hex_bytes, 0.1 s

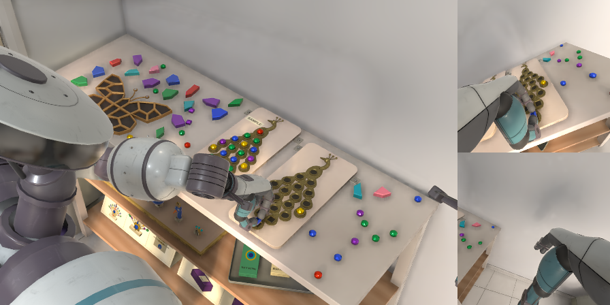R 451 820 581, 0 100 0, 77 0 64, 119, tips 21 -14 152, 30 130 154, 6 130 155. L 59 1058 863, 11 99 -9, -62 -1 -79, 2, tips 24 -41 134, 27 -70 136, 9 -56 79. Base. Camera 1083, -1 69 72, 100 1 0

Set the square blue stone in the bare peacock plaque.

8008008008008008000008008008008008008008008008007FF80281E800800800FFF800800800800800800800800800800800800
